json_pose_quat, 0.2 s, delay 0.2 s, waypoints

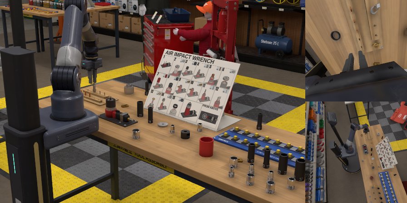R 437 285 130, -1 -1 -100, 100 0 -1, 17. Base. Camera -1069 -1582 833, 69 65 -33, 69 -73 0
{"arm": {"position": [0.437, 0.285, 0.130], "rotation": [0.000, 0.708, 0.706, -0.006], "gripper": 0.017}, "base": [0.000, 0.000, 0.000]}

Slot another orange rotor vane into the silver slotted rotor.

{"arm": {"position": [0.456, 0.346, 0.106], "rotation": [0.001, 0.713, 0.701, -0.002]}}
